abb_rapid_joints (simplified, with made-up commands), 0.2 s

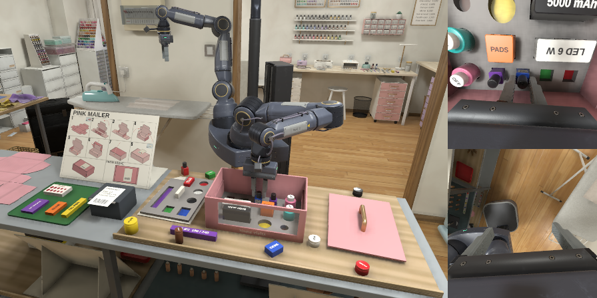R joints 26 -3 24 78 -19 103 -6, 344 -342 434, 0 0 -100, 0 -100 0, 110. L joints -44 -68 -75 117 -84 87 42, 138 533 68, 0 1 -100, 84 -55 0, 25. Torso joints 564. Base. Camera 520 1418 655, -25 -88 -40, -96 27 0
T_ROB_R: MoveAbsJ [25.7,-3.4,23.9,78.4,-19.1,103.3,-6.4], v10, fine, tool0;
T_ROB_R: g_MoveTo 110.0;
T_ROB_L: MoveAbsJ [-44.5,-67.9,-75.4,117.2,-83.5,86.7,42.1], v10, fine, tool0;
T_ROB_L: g_MoveTo 25.0;
Set_torso [564.1];
Set_base [0.0,0.0,0.0];

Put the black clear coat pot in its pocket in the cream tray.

T_ROB_R: MoveAbsJ [25.7,-3.3,24.0,78.2,-19.2,103.5,-6.4], v10, fine, tool0;
T_ROB_L: MoveAbsJ [-44.0,-67.1,-72.7,116.9,-81.5,88.6,41.8], v80, fine, tool0;
T_ROB_L: g_MoveTo 32.0;
Set_torso [563.2];
Set_base [0.1,0.0,0.0];
